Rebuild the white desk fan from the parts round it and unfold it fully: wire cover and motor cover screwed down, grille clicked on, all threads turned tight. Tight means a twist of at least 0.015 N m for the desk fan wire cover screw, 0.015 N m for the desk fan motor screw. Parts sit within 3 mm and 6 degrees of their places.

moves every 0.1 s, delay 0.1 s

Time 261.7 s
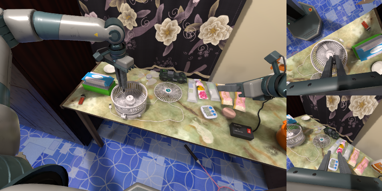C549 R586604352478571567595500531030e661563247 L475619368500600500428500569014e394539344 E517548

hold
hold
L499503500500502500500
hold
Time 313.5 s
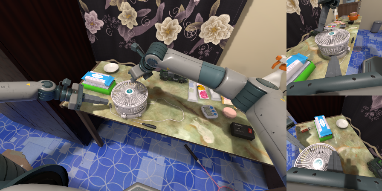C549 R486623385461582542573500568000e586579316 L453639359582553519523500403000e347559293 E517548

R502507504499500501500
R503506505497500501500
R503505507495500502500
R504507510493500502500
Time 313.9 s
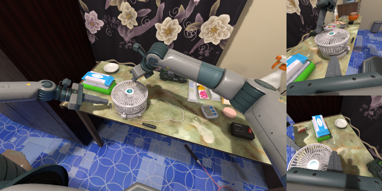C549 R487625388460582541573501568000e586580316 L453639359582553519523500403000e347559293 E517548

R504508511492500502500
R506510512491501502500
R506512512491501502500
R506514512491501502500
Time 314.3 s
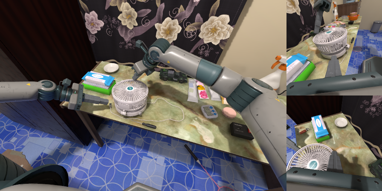C549 R488626392457584532573511568000e582579317 L453639359582553519523500403000e347559294 E517548

R506515512491501502500
R505515511491500501500
R505515510491500501500
R504516509492500501500
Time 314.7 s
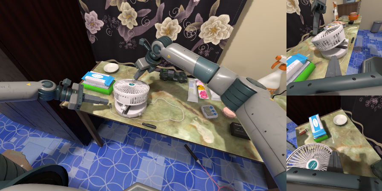C549 R489629396454586523572520566000e577579318 L453639359582553519523500403000e347559294 E517548

R504516507492501502500
R502513504
hold
R500505498
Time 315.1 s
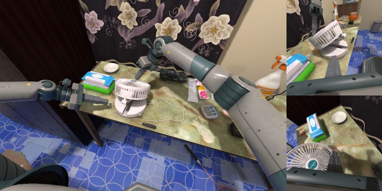C549 R490631399452586517572527564000e573579319 L453639359582553519523500403000e347559293 E517548

R500501497501500498500
R500498498502499498500
R500495499503499498500
R501490501
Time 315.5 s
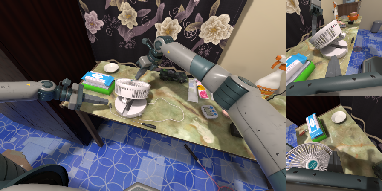C549 R490631399453586517572527564000e573579319 L453639359582553519523500403000e347559293 E517548

R502486502502500499500
R502487502
hold
hold
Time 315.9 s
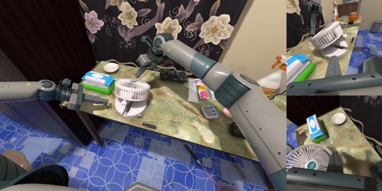C549 R491628399454587519572524565000e574577319 L453639358582553519523500403000e347559293 E517548

hold
R514488492499502502540 L512501502
R528480485497504505540 L525503505500501500500
R539479474491510512540 L538504508
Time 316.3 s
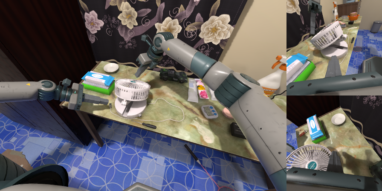C549 R491627399454587519572525565004e575577319 L454639359582553520523500403000e347559293 E517548

R540487466484515520540 L543505509
R538494460479519526540 L541505508
R537496458477520528527 L536505507
R537496457477521529500 L527504505
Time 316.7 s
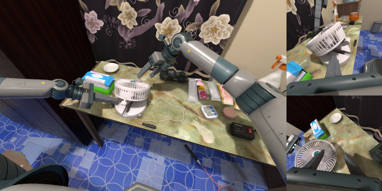C549 R505622388439578515574550545098e599587309 L468641362583553518522499402000e354561307 E517548

R537495457477521529500 L519504503
R532497459477522530500 L511506501
R523498462476522531500 L505507500
R509501466476522531500 L502509499
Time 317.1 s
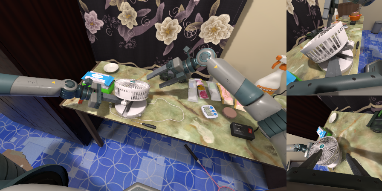C549 R516621375420558515559580511100e616603292 L474643364583553518522499402000e357562312 E517548

R495503470476522531500 L500509499
R484505474476522531500 L499510498
R477507477476523531500
R475508479476523530500
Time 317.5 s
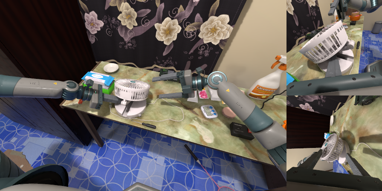C549 R515622367409536523531593479100e619615280 L474644364583552519522500402000e357564312 E517548

R476507480477521529500
R483504486484515521500
R491502492491508512500
hold
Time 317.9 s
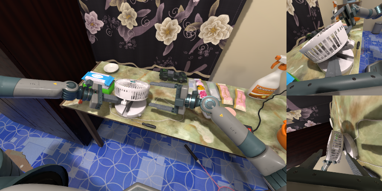C549 R507625360409513540491587451100e616631265 L474644365584551519522500403000e357565312 E517548

hold
hold
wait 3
R500500501 L499510498
R499500501
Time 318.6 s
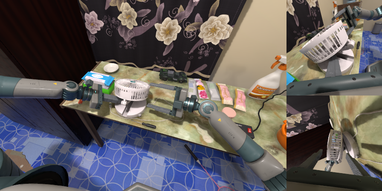C549 R507625360409512541489586450100e616631264 L474644365584551519522500403000e357565312 E517548

hold
hold
hold
R492499503500501500500
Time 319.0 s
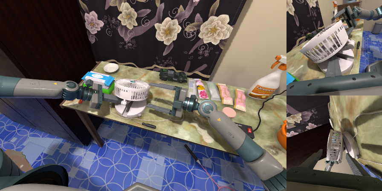C549 R507625360409512541489586450100e616631265 L474644365584551519522500403000e357565312 E517548

R484500507
R478501510
R478502511
R482501509
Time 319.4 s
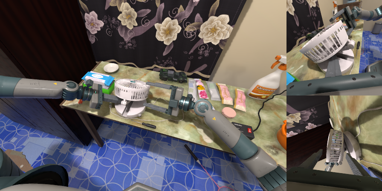C549 R501625363410512541489586450100e612631268 L474644365584551519522500403000e357565312 E517548

R486501507
hold
hold
hold
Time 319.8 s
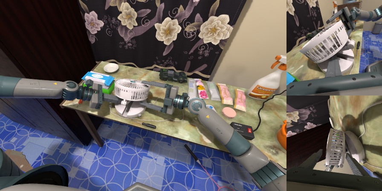C549 R497626365410512541489586450100e609632271 L474644365584551519522500403000e357565312 E517548

hold
R500500500500500500492
hold
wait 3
R501499499
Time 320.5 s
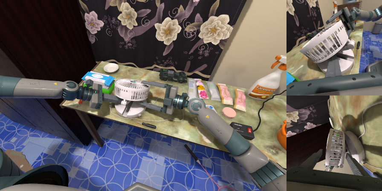C549 R497626365410512541489586450092e609632271 L474644365584551519522500403000e357565312 E517548

R501499499500500500492
hold
R500499500500500500492
hold
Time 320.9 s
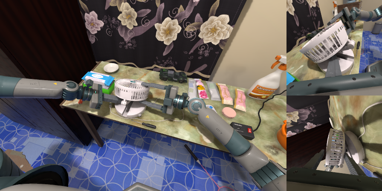C549 R497626365410512541489586450076e609632271 L474644365584551519522500403000e357565312 E517548

R500500500500500500492
hold
R501500499500500500492
hold
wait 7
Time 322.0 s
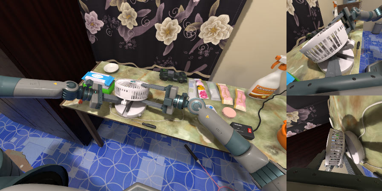C549 R497626365410512541488586450073e609632271 L474644365584551519522500403000e357565312 E517548

hold
hold
hold
hold
hold
hold
hold
R500499500
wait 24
R500497499504500499500
R500493499508500497500
R500488498514500496500
R500484498519500494500
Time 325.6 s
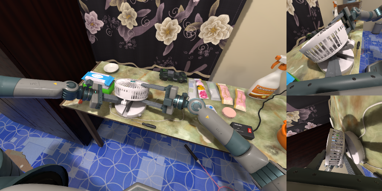C549 R497625365410512542489587452073e609632270 L474644365584551519522500403000e357565312 E517548

R500479497524500493500
R500475497528500492500
R500471498529500491500
R501468499530500491500
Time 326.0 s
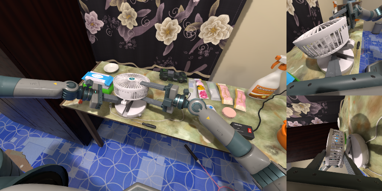C549 R497620364411508544496597475073e610632270 L474643365584551519522500403000e357565312 E517548

R501466500529500492500
R501467500529500492500
R501468500529500492500
R501469499530500491500
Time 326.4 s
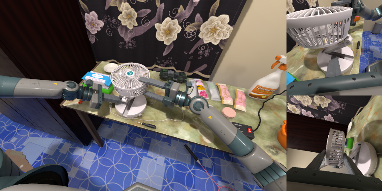C549 R497610363411503546506600506073e610631271 L474643365584551519522500403000e357565312 E517548

R500471498530500491500
R500473498530500491500
R500476497530500491500
R500478497530500491500
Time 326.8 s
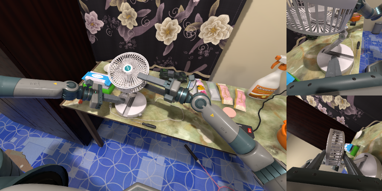C549 R496601362411497545515592537073e611629272 L474643365584551519522500403000e357565312 E517548

R500481497530501491500
R500483497530501491500
R500485497530501491500
R500488497531501491500
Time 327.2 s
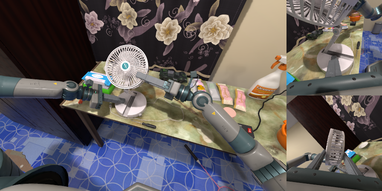C549 R496594361410491542524572566073e609630273 L474643365584551519522500403000e357565312 E517548

R500490498531501491500
R500493498531501491500
R501496499531501491500
R501499499531501491500
